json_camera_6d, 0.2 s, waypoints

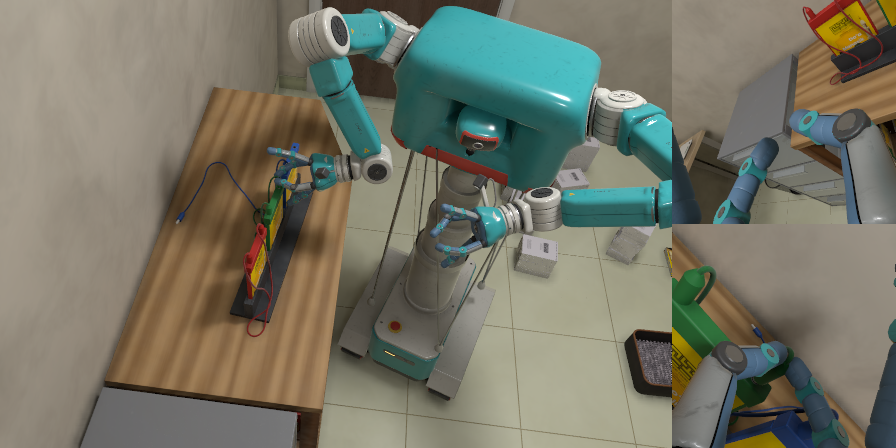R -123 -99 1339, -98 14 12, -4 -79 61, 2, tips 0 -7 122, 85 0 117, 0 8 122, -85 0 117. L 198 30 1187, -96 28 -3, -24 -77 59, 16, tips 0 15 123, 96 0 108, 0 -15 123, -96 0 108. Base. Camera 1196, 6 -63 -78
{"right": {"position": [-0.123, -0.099, 1.339], "rotation": [-0.179, -0.598, -0.781, -0.039, -0.789, 0.613], "gripper": 0.002, "thumb": [0.000, -0.007, 0.122], "index": [0.085, 0.000, 0.117], "middle": [0.000, 0.008, 0.122], "ring": [-0.085, 0.000, 0.117]}, "left": {"position": [0.198, 0.030, 1.187], "rotation": [-0.143, -0.578, -0.804, -0.238, -0.768, 0.594], "gripper": 0.016, "thumb": [0.000, 0.015, 0.123], "index": [0.096, 0.000, 0.108], "middle": [0.000, -0.015, 0.123], "ring": [-0.096, 0.000, 0.108]}, "base": [0.000, 0.000, 0.000]}

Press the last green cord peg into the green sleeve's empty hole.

{"right": {"position": [-0.124, -0.088, 1.353], "rotation": [-0.206, -0.590, -0.780, -0.039, -0.792, 0.609], "gripper": 0.000, "thumb": [0.000, 0.013, 0.108], "index": [0.076, 0.000, 0.121], "middle": [0.000, -0.021, 0.098], "ring": [-0.076, 0.000, 0.122]}, "left": {"position": [0.197, 0.031, 1.187], "rotation": [-0.139, -0.573, -0.807, -0.246, -0.770, 0.589], "gripper": 0.016, "thumb": [0.000, 0.015, 0.123], "index": [0.096, 0.000, 0.108], "middle": [0.000, -0.015, 0.123], "ring": [-0.096, 0.000, 0.109]}, "base": [0.000, 0.000, 0.000]}
